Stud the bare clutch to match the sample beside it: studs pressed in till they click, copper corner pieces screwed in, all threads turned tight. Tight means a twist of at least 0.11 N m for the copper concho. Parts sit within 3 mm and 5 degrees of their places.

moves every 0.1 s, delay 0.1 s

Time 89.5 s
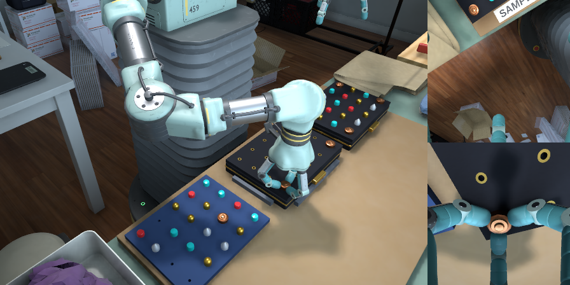C541 R540651384500600499600500492019t500482632i516510632m485508632e470595382 L589591500500600500429500430142t500582647i571459647m429459647e609549565

R498498501500497500500t500505497i491496495m508496495
R498498501500491500500t500502499i497498498m503498498
R498498501500472500500t500499500i501500500m499500500
R498499501500452500500t500498500i502501500m498501500
R499499501501433500500t500496500i503501500m498502500
R499499501501423500500t500496500i503501500m498502500
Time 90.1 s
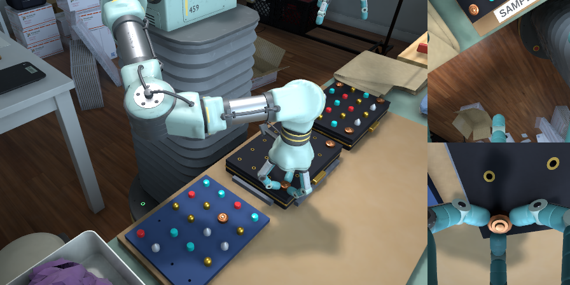C541 R540651384500600499597500523024t500481632i518511633m483509633e469591381 L589591500500600500429500430142t500582647i571459647m429459647e609549565

R499499501501419500500i502501500
R499499500500418500500
R499499500500417500500m498501500
R499499500500417500500
R498498500500417500500
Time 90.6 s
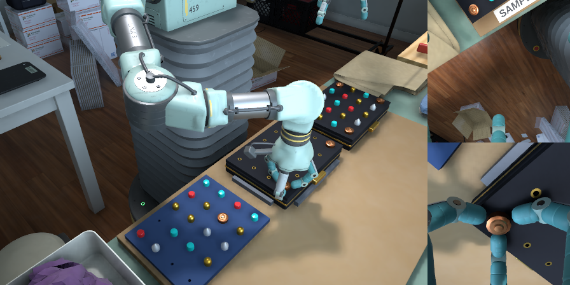C541 R540651384500600500525500597029t500477632i520512633m481511633e470583379 L589591500500600500429500430142t500582647i571459647m429459647e609549565

R498498500500417500500m499501500
R498498500500417500500
R499499501500417500500
R499499501501417500500
R499499501501417500500
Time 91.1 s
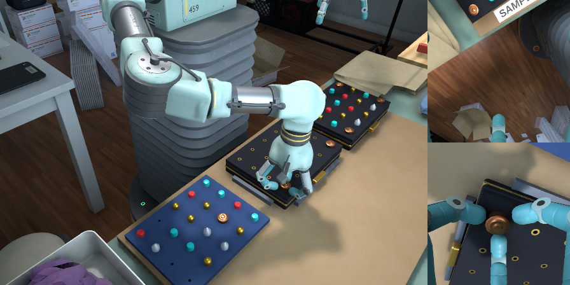C541 R540651384500600500424500565030t500477632i520512633m480512633e472576377 L589591500500600500429500430142t500582647i571459647m429459647e609549565

R499499500500417500500
R499498500500417499500
R499498500500417499500t500500501
R499498500500417500500
R499499500500417500500
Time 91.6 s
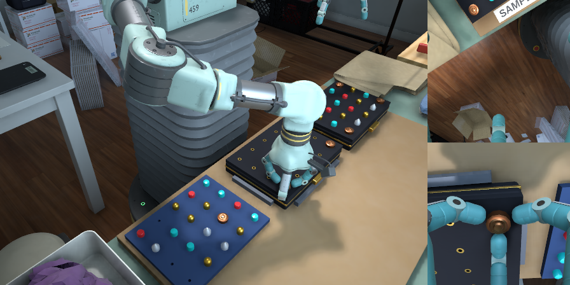C541 R540651384500600500409500459030t500477632i520512633m480512633e474569377 L589591500500600500429500430142t500582647i571459647m429459647e609549565

R499499500500417500500e505491501
R499499500500417500500
R498499500500421500500t500504500i497497500m504498500
R498499501500441500500t500505500i496497500
Ri496497500m504497500
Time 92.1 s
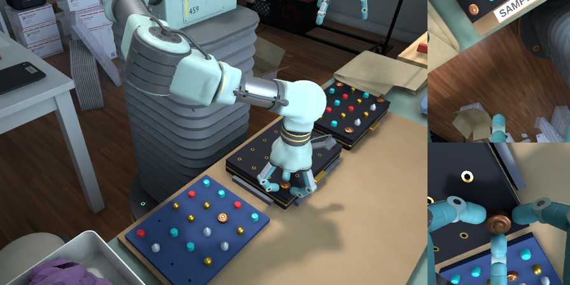C541 R540651384500600500494500400027t500479633i519511633m481511633e475565377 L589591500500600500429500430142t500582647i571459647m429459647e609550565

R499499500500485500500t500504500i496497500m505497500
Rt500499500i500500499
Rt500500498i497498498m503499498
Rt500504496i493496495m506497495
Rt500507496i491494494m508496494
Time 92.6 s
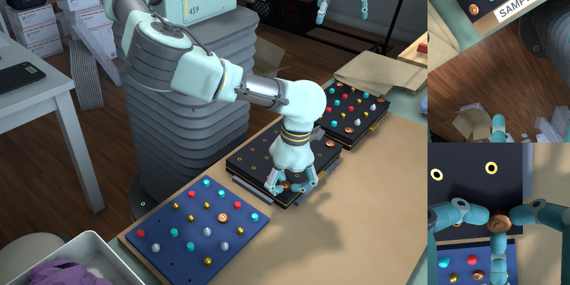C541 R540651384500600500515500401022t500480633i517510633m484509633e475565377 L589591500500600500429500430142t500582647i571459647m429459647e609550565

R499499501500504500500t500506497
R499498501500525500500
R498498501500549500500
R499498501500569500500
R499498500500578500500m506496496
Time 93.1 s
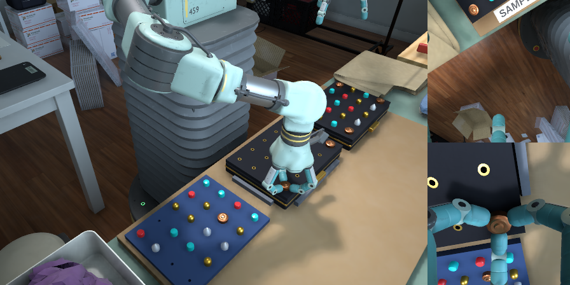C541 R540651384500600500486500401020t500482632i516509632m485509632e475566377 L589591500500600500429500430142t500582647i571459647m429459647e609550565

R499498500500582500500t500506497i491495495m507495495
R499498500500583500500t500507496i490494494m508494494
R499498500499583500500i489493493m510494493
R499498500499583500500m510494493
R499498500499583500500
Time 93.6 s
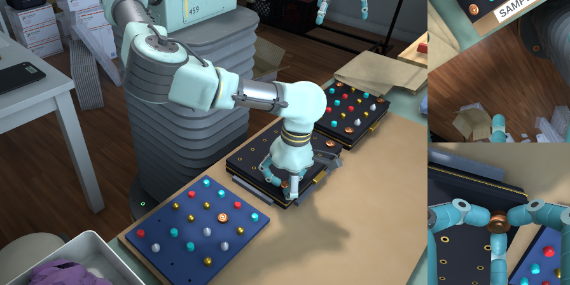C541 R540651384499600500405499467019t500482632i516509632m485508632e473571377 L589591500500600500429500430142t500582647i571459647m429459647e609550565

R498498500500583499500i489494493
R498498500500584499500
R498498500500584500500
R498498500500584500500e498522504
R498498500500583500500
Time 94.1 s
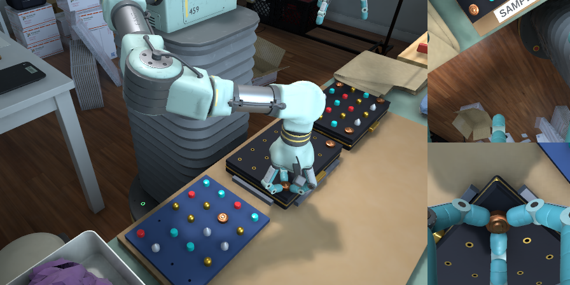C541 R540651384500600500430500571019t500482632i515509632m485508632e471578377 L589591500500600500429500430142t500582647i571459647m429459647e609549565

R498498500500583500500
R498499499500583500500
R498499499500584500500
R498499500500584500500
R498498500500584500500
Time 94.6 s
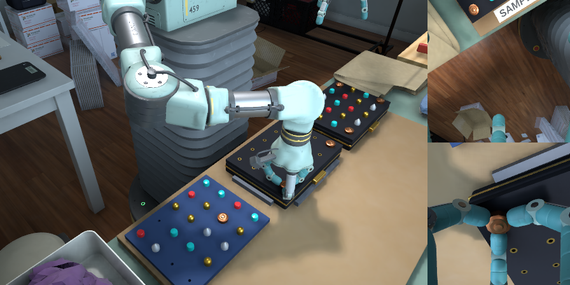C541 R540651384500600500533500594019t500482632i515509632m485509632e470586379 L589591500500600500429500430142t500582647i571459647m429459647e609549565

R498498500500583500500t500507496m509493493
R498498500500583500500
R498498500500579500500
R498498500500559500500
hold
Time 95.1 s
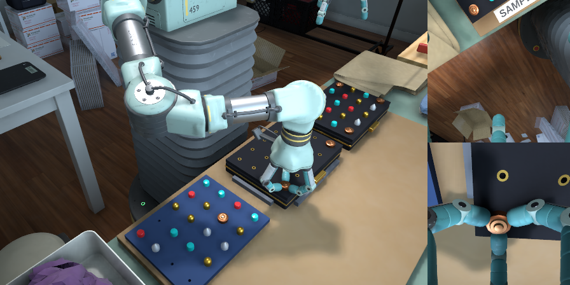C541 R540651384500600500599500513019t500482632i515509632m485509632e470593382 L589591500500600500429500430142t500582647i571459647m429459647e609549565

hold
hold
hold
hold
R498498501500497499500t500505497i492495495m507494495
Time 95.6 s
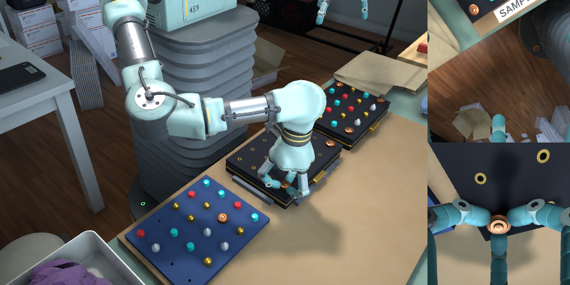C541 R540651384500600500600500492019t500482632i516509632m485509632e470594382 L589591500500600500429500430142t500582647i571459647m429459647e609549565

R498498501500491499500t500502499i497498498m502498498
R498498501500473500500t500499500i501500500m499500500
R498499501500453500500t500498500i502501500m498501500
R498498500500435500500t500496500i503501500m498502500
R499499501500425500500t500496500m498502500
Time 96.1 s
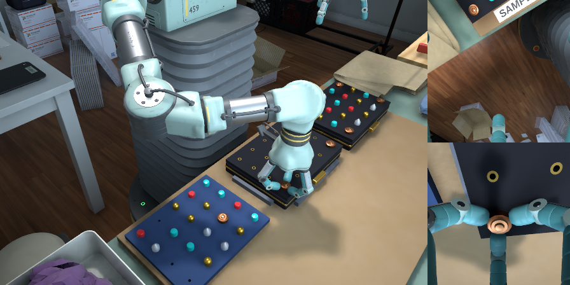C541 R540651384500600500595500531025t500480632i518511633m482510633e469591381 L589591500500600500429500430142t500582647i571459647m429459647e609549565

R499499500500421500500i502501500
R499499500500419500500t500499500
R499499500500419500500m499501500
R498499500500419500500i501500500m499501500
R498499500500419500500
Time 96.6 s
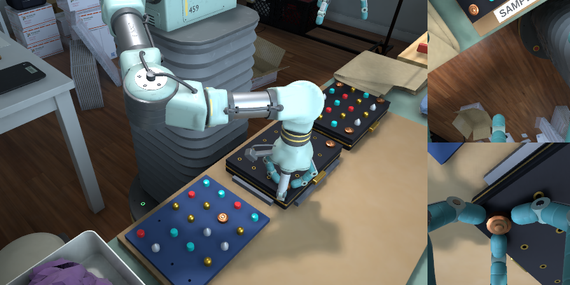C541 R540651384500600500517500599029t500477632i519512633m481511632e470583378 L589591500500600500429500430142t500582647i571459647m429459647e609549565

R499498500500419500500
R499498501500418500500m499500500
R499498501500418500500
R499499501501418500500
R499499500501419500500
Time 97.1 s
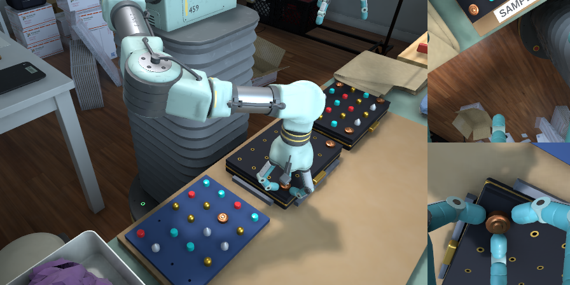C541 R540651384500600500420500560030t500477632i520511633m480511633e472576377 L589591500500600500429500430142t500582647i571459647m429459647e609549565

R499499500500419500500
R498498500500419500500
R499498500500419500500
R499499500500419500500
R499499500500418500500
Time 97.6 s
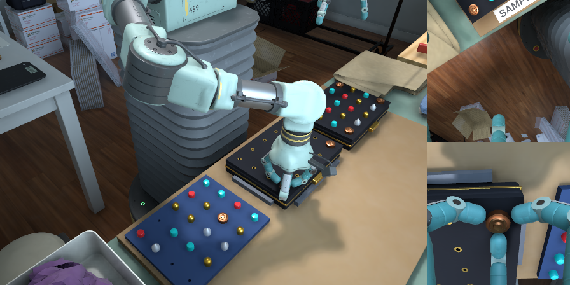C541 R540651384499600500410499456030t500477632i520511632m480511632e474569377 L589591500500600500429500430142t500582647i571459647m429459647e609549565

R498499500500422500500t500504500i496498500m504498500
R498499500500443500500t500505500
R499499500500467500500i496498500m504498500
Rt500499500i496498500m504498500
Ri500499500m504498500
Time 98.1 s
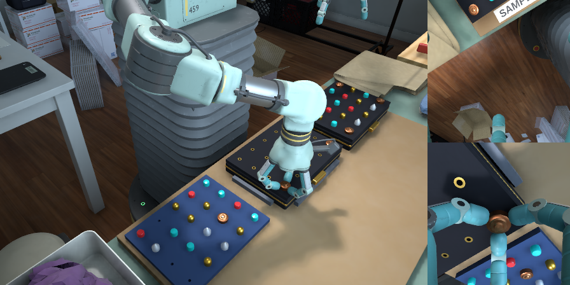C541 R540651384500600499461499408022t500480633i516510633m483509633e475566377 L589591500500600500429500430142t500582647i571459647m429459647e609549565

Rt500501499i497498498m503499498
Rt500506497i493496495m507496495
R499499501t500509495i489493492m511494492
R499499501500504500500i489493492
R499498501500524500500t500507496
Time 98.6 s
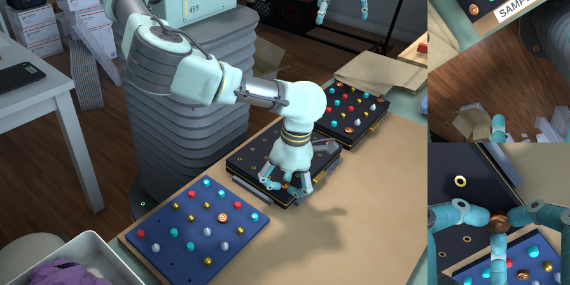C541 R540651384499600499461499408019t500481631i515509632m485508632e475566377 L589591500500600500429500430142t500582647i571459647m429459647e609549565

R499498501500547499500
R499498501500567499500i489494493e497517500
R499498501500576499500
R499498500500579500500
R499498500500580500500
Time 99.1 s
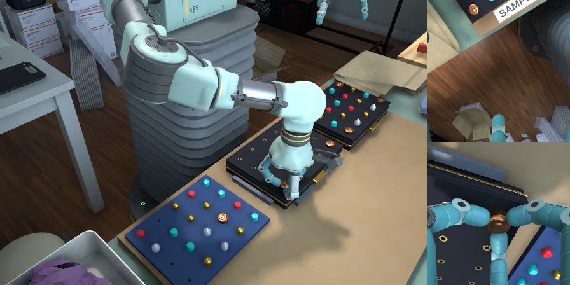C541 R540651384500600500407500464019t500481632i516509632m486509632e473571377 L589591500500600500429500430142t500582647i571459647m429459647e609549565

R499498500500581500500
R498498500500582500500
R498498500500582500500
R498498500500581500500
R498498500500581500500
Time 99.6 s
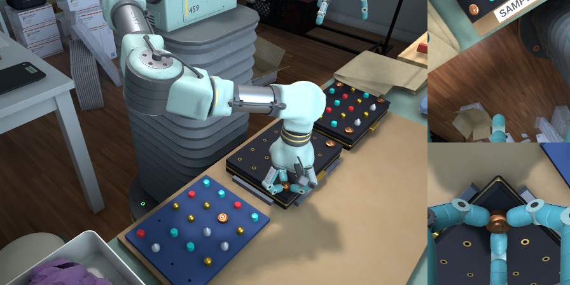C541 R540651384500600500425500566019t500481632i515509632m485509632e472577377 L589591500500600500429500430142t500582647i571459647m429459647e609549565

R498499500500581500500
R498499499500581500500
R498499499500581500500
R498498499500581500500
R498498500500582500500
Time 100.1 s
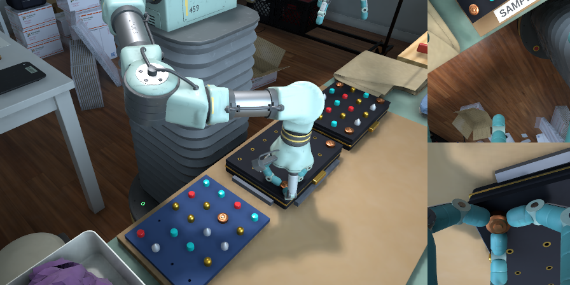C541 R540651384500600500524500597019t500482631i515509632m485509632e470584379 L589591500500600500429500430142t500582647i571459647m429459647e609549565

R498498500500582500500
R498498500500581500500
R498498500500581500500
R497498500500577500500
R498498500500557500500i487497493m508491493
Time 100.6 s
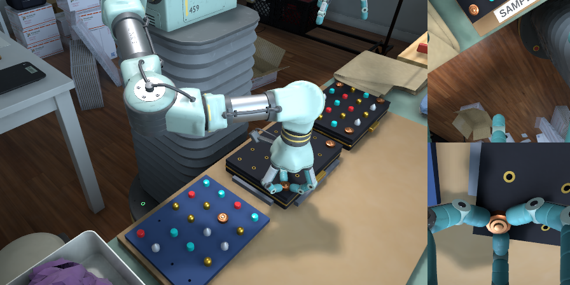C541 R540651384500600500597500524020t500482631i517506632m487512632e469591381 L589591500500600500429500430142t500582647i571459647m429459647e609549565

R498499500500534500500
Ri485500493m507487493
hold
R498499500i485501492m506486492
hold
